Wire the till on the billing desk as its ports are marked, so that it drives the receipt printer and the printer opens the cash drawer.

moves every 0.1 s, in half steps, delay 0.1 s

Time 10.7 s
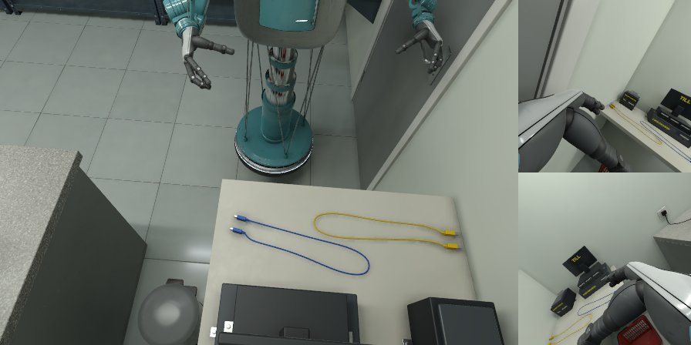C560 R477657422587520455452514413096t515488623i521606624m504606625e443695518 L629682464438536431427504568096t515512623i521394624m504394625e623670584

hold
L477506503495506497500e481512501
L443518507488516493500e461522504
L422524509483522490500e448530503
L416526510481524489500
L416526510479524488500
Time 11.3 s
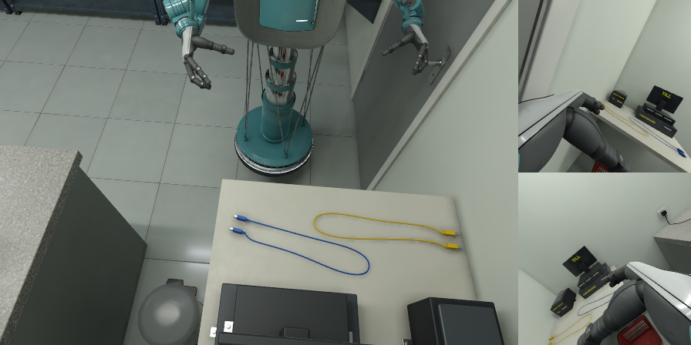C560 R477657422587520455452514413096t515488623i521606624m504606625e443695519 L614687466431533436438517576096t515512623i521394624m504394625e612677585

L414526509480524487500
L414526509480524487500
L416524510481524489500e471512495
L416524510481524489500e504498500
L416526510482526487500e519498499
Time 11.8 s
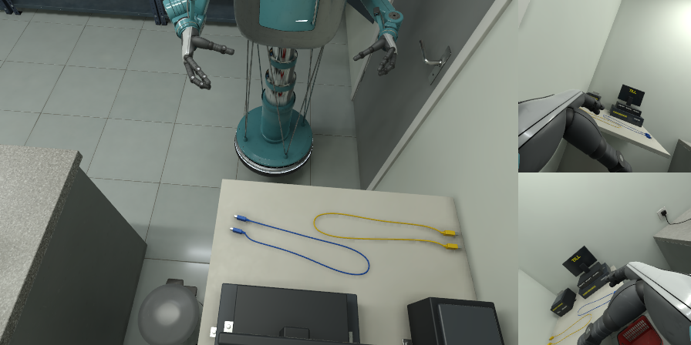C560 R477657422587520455452514413096t515488623i521606624m504606625e443695518 L590693469421529446458537582096t515512623i521394624m504394625e600682583

L416528510482524487500e525502493
L416526510482524487500e529504489
L438520509487518490500e525504489
Le513502493
L497502501498502499500
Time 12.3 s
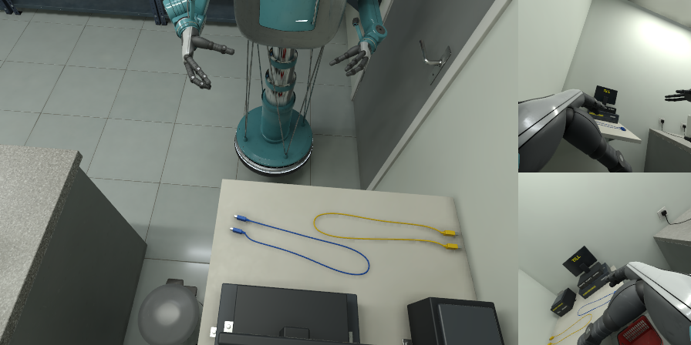C560 R477657422587520455452514413096t515488623i521606624m504606625e443695518 L573698471415530456475551582096t515512623i521394624m504394625e604683581

hold
L500500500
B502499502
B506498509
B511495518
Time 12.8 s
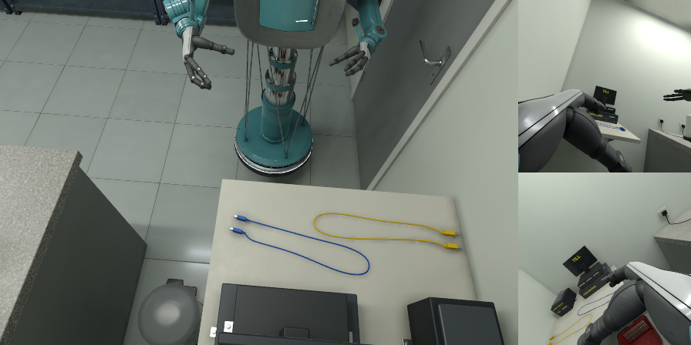C560 R478656421588520456453514413096t515488623i521606624m504606625e442695516 L573698471416530455475551582096t515512623i521394624m504394625e603683580

L499500497 B517493528
B523491536
B529489544
B533488551
B537487558
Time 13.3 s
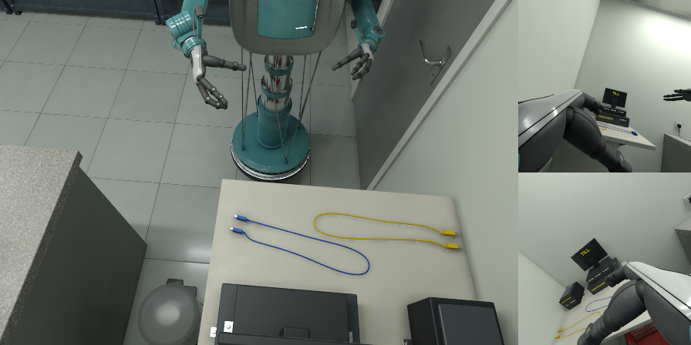C560 R491657401593520470467514407096t515488623i521606624m504606625e442695490 L578698465424530443463551577096t515512623i521394624m504394625e591683577

B541485564
B545484568
B547483572
B549483576
B550483578
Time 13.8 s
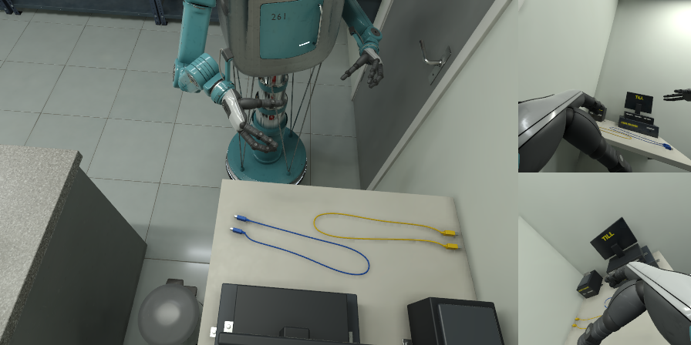C560 R522657370598520496493514401096t515488623i521606624m504606625e450695443 L588698455442530424443551564096t515512623i521394624m504394625e571683567

B551483579
B551483579
B551483578
B549483576
B547483573
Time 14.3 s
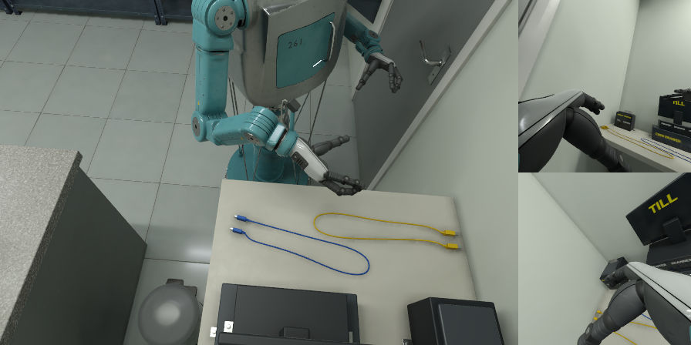C560 R565657347594520526523514404096t515488623i521606624m504606625e475695395 L603698448467530410426551544096t515512623i521394624m504394625e552683550

B544484568
B541485563
B537487558
B533488551
B528489543
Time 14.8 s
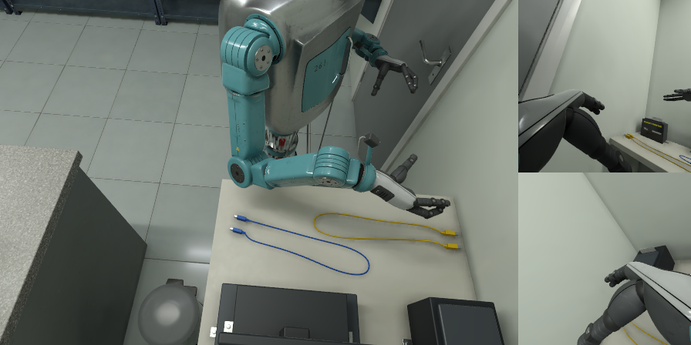C560 R603657339586520548545514412096t515488623i521606624m504606625e504695364 L615698446490530405418551525096t515512623i521394624m504394625e542683533

B523491536
B517493528
B512495519
B506498509
hold
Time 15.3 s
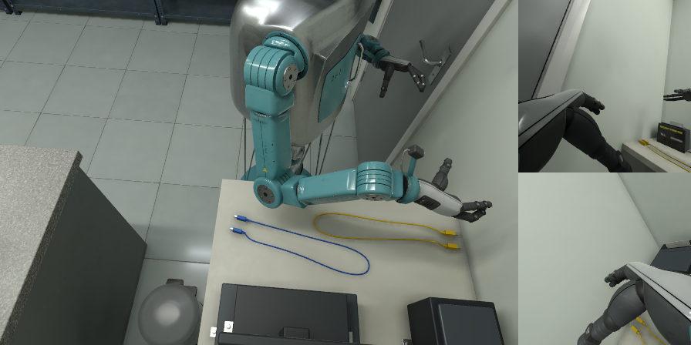C560 R618657338581520555554514417096t515488623i521606624m504606625e517695354 L621698446499530405416551517096t515512623i521394624m504394625e539683525

hold
hold
hold
hold
hold
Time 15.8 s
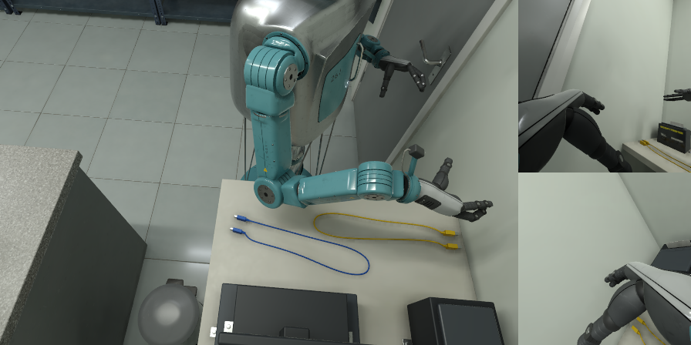C560 R618657338581520555553514417096t515488623i521606624m504606625e517695354 L620698446498530405416551518096t515512623i521394624m504394625e539683526

hold
Re487492486
Re463478459
Re449464439
Re448456437
Re454450440
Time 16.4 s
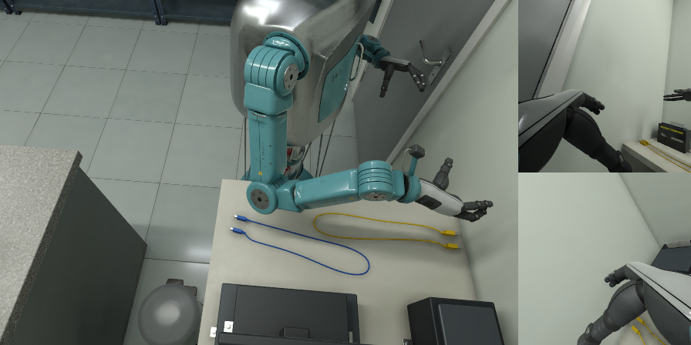C560 R618657338581520555553514417096t515488623i521606624m504606625e508688343 L620698446498530405416551518096t515512623i521394624m504394625e539683526

Re459446443
Re463442447
Re467440452
Re474440456
Re480450466
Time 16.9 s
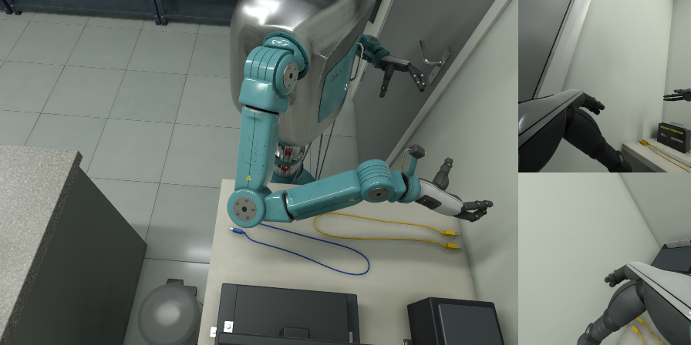C560 R618657338581520555553514417096t515488623i521606624m504606625e499673329 L620698446498530405416551518096t515512623i521394624m504394625e539683526

hold
hold
hold
R486528488489500512500t500505501i500495501m500494500
R472558477478498522500t500511501i500489501m500489500
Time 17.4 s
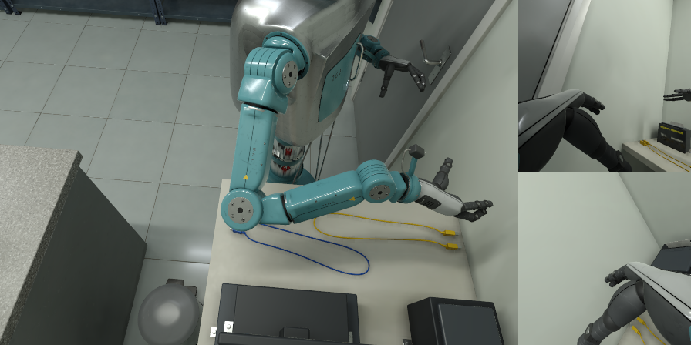C560 R618657338581521555553514417096t515488623i521605624m504606625e497668327 L620698446498530405416551518096t515512623i521394624m504394625e539683526

R463568472474496527500t500511501i500488501m500488500
R459568475473494528500t500513500i500488500m500488500
R457566478474492529500t500512500i500489500m500488500
R453564481477488528500t500512500i500489500m500488500
R451560482477486528500t500513500i500489500m500488500
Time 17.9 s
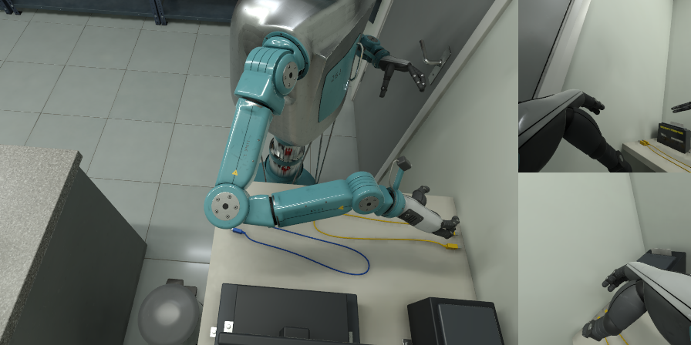C560 R607676331568553550555507417066t515506624i521587626m504588625e487657323 L620698446498530405416551518096t515512623i521394624m504394625e539683526

R449558485477484528500t500512500i500489500m500488500
R445556488480482528500t500510500i500488500m500488500
R444554489481480526500t500509500i500488500m500488500
R442552493481478526500t500509500i500494500m500495500
R439548494484476525500t500503500i500495500m500495500
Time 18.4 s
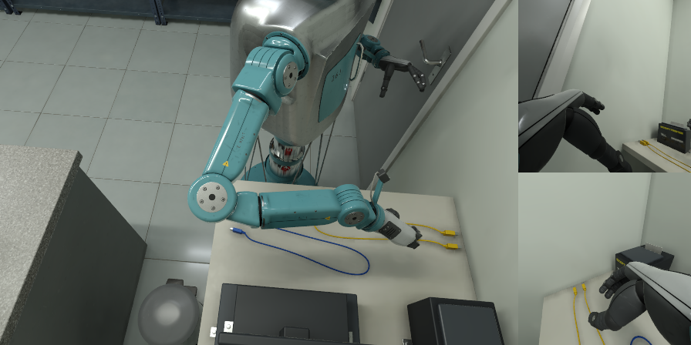C560 R591693327544577546567506426032t515522625i521569626m504570625e480646322 L620698446498530405416551518096t515512623i521394624m504394625e539683526

R438544495484474525500t500503500
R437542497486474524500t500502499i500496499
R436538499487472523500t501510498i500493498m500496499
R436534501488470521500t500502500i500499500m500499500
R435530502490468522500i500502501m500501500
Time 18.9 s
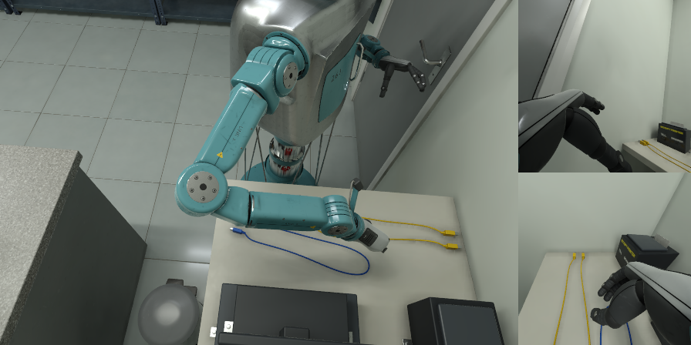C560 R573705326515589542581513443019t516530623i521563624m504565625e476637322 L620698446498530405416551518096t515512623i521394624m504394625e539683526

R435528502491468520500i500504501m500502500
R436524503492466518500m500501500
R436520503495466518500
R435516505496464516500
R437516506497464514500
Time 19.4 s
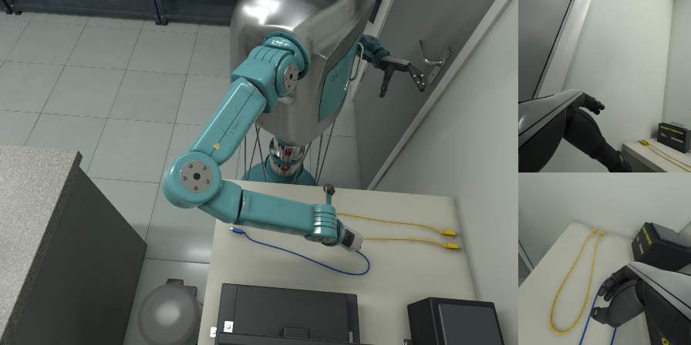C560 R555711327487593536591525468023t515528624i521566625m504566625e473629323 L620698446498530405416551518096t515512623i521394624m504394625e539683526

R439512507498462512500
R440508505500462512500
R440506505501462510500
R442504506502462508500
R443500507503462506500
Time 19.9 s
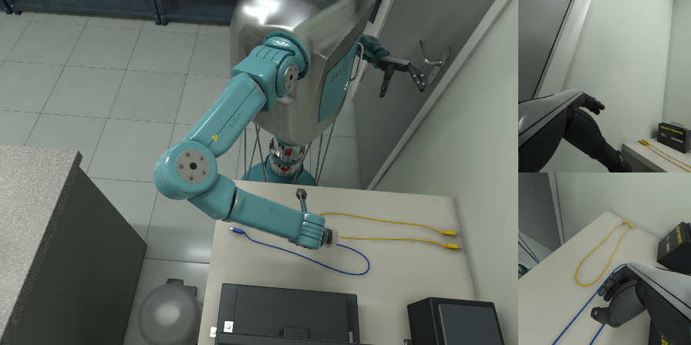C560 R537714328467591527594534500023t515528624i521566625m504566625e471622324 L620698446498530405416551518096t515512623i521394624m504394625e539683526

R445498508504462505500
R447496505505462503500
R449494506507462504500
R450492507508462502500
R453492506509462500500
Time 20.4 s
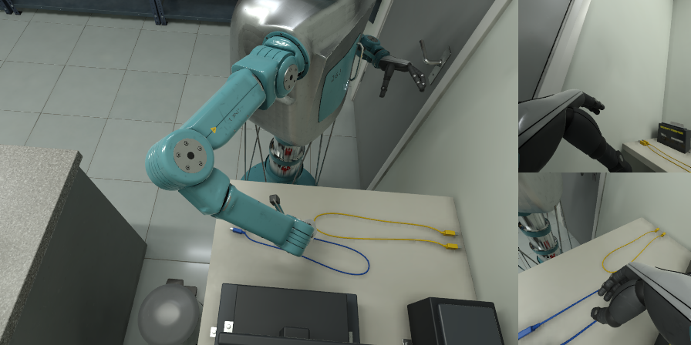C560 R522713329456588518587536534023t515528624i521566625m504566625e470617326 L620698446498530405416551518096t515512623i521394624m504394625e539683526

R456490505510462499500
R456488505511464497500
R458486506510464494500
R459486507512464495500
R462486506513464493500
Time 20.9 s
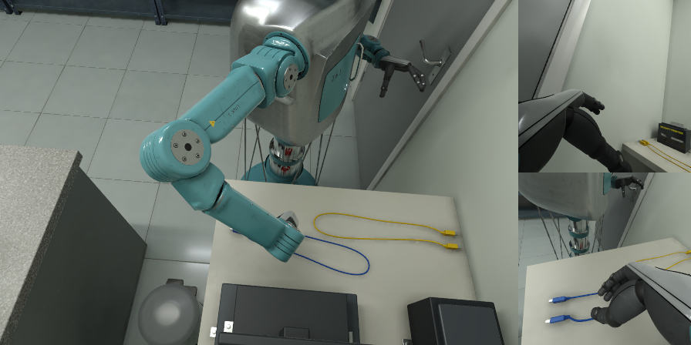C560 R510709331454588510571529565023t515528624i521566625m504566625e469613328 L620698446498530405416551518096t515512623i521394624m504394625e539683526

R465484505513464493500
R468482505514464492500
R468482505515466490500
R469482506515468490500
R472482505516468488500
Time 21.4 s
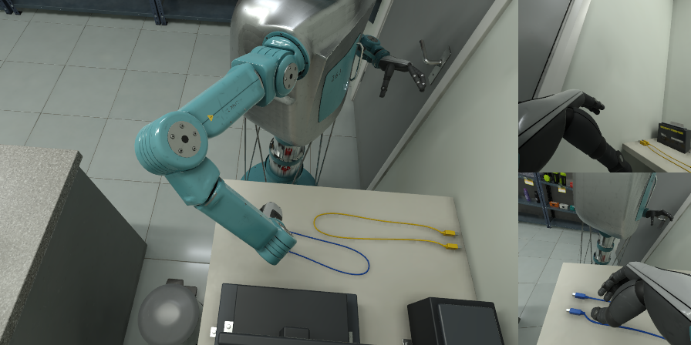C560 R501705332459591507547515587023t515528624i521566625m504566625e468610329 L620698446498530405416551518096t515512623i521394624m504394625e539683526

R475482504517468486500
R476482505516470488500
R485490503510482494500
R495496502504494497500
hold
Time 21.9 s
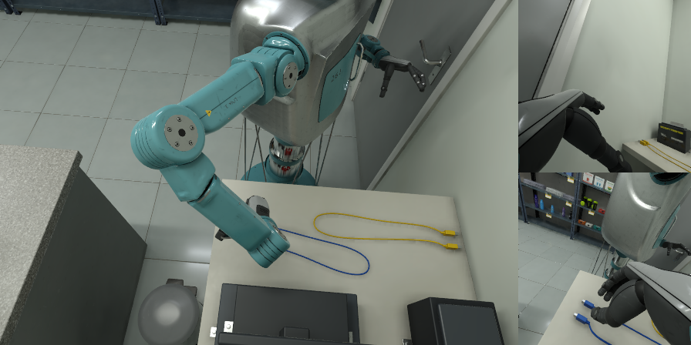C560 R496701333465593510527500596023t515528624i521566625m504566625e467609330 L620698446498530405416551518096t515512623i521394624m504394625e539683526

hold
hold
R492538502
R483576506
R480592507500498500500
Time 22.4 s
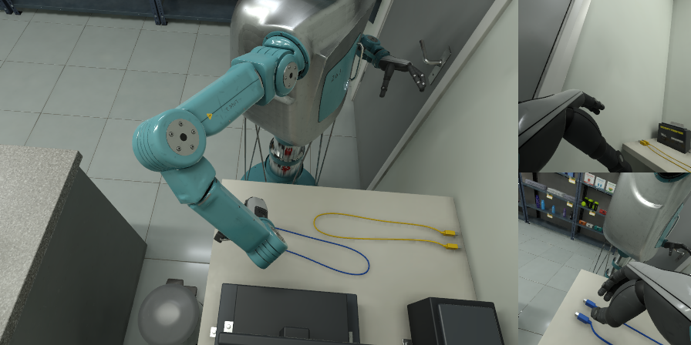C560 R494709334466593510527500596023t515528624i521566625m504566625e468613328 L620698446498530405416551518096t515512623i521394624m504394625e539683526

R483588506
R490574506
R496556503
R498532499
hold
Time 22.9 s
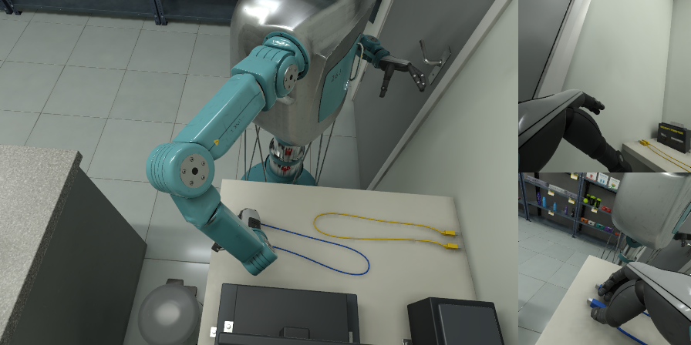C560 R492725335466593510526499597023t515528624i521566625m505565625e470625325 L620698446498530405416551518096t515512623i521394624m504394625e539683526

R498508499
hold
Rm499502501
hold
Rm499502502
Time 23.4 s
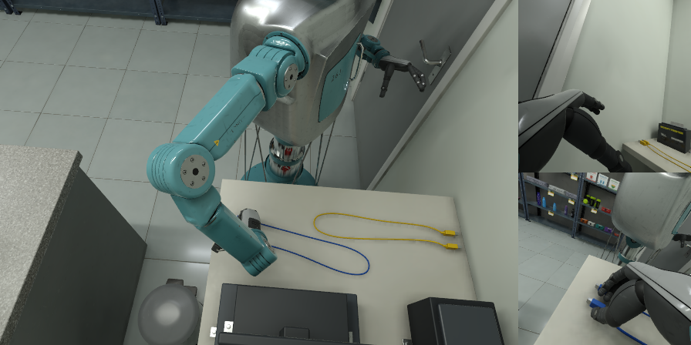C560 R492725335466594511526498597023t515528624i521566625m505565624e470625325 L620698446498530405416551518096t515512623i521394624m504394625e539683526

Rt500503500i500497500m499500501
R497510496t500505500i500495500m499497501
R495510493t500505500i500495500m500496500
Rt500505500i500494500m500497501
Rt500504500i500494500m500498501
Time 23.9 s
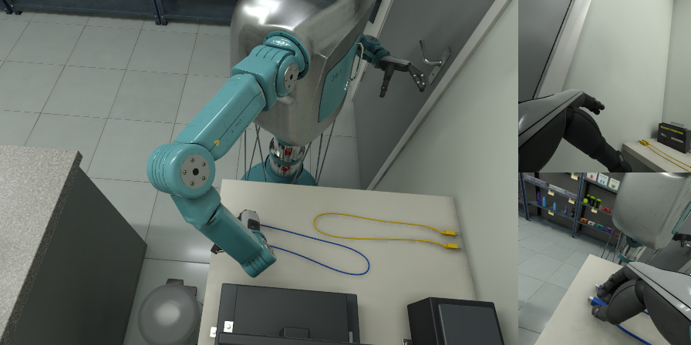C560 R491727334466594510526499597011t515533624i521560626m504560625e470626325 L620698446498530405416551518096t515512623i521394624m504394625e539683526

Rt500504500i500494500m500497501
Rt500504500i500494500m500495500
R501500498t500499500i500499500m500495500
Rt500504499i500496499m500499500
Rt501512496i499492497m500498498
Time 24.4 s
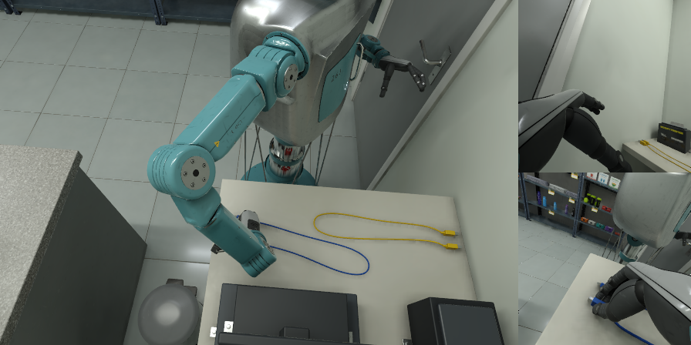C560 R491727334466593509526500597007t515534625i521556626m504556626e470626325 L620698446498530405416551518096t515512623i521394624m504394625e539683526

Rt502520493i499488495m500497498
R500500500t502522492i499487494m500495497
R500496500i499486494m500494497
R500482500
R500466500
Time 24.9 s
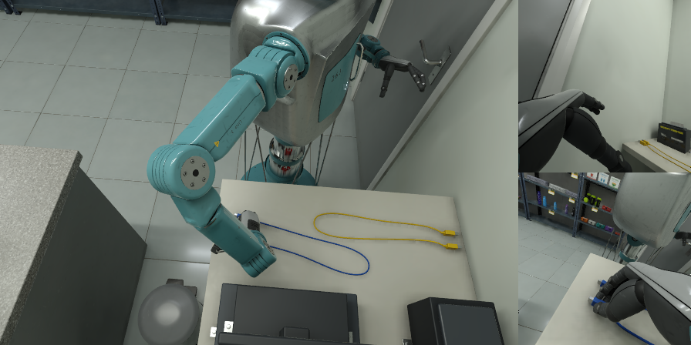C560 R491725334466593509526500597005t515536624i521555626m504557625e470625325 L620698446498530405416551518096t515512623i521394624m504394625e539683526

R500452500
R500446500
R500462500
hold
hold
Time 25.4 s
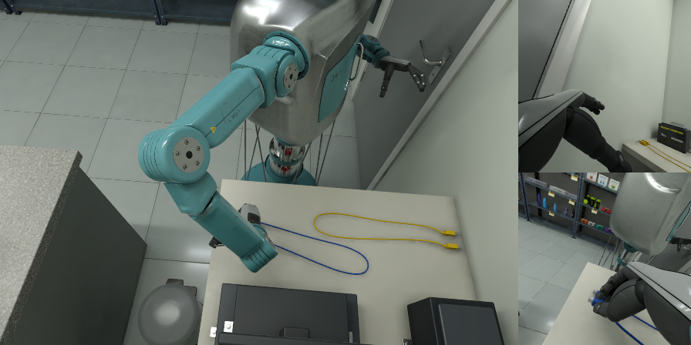C560 R491715334466593509526500597005t515536624i521555626m504557625e469616327 L620698446498530405416551518096t515512623i521394624m504394625e539683526

hold
hold
Rt502511497i500503500m500505499
Rt503518493i500505500
Ri499505500m501505499
Rt503515494i499505500m501505499
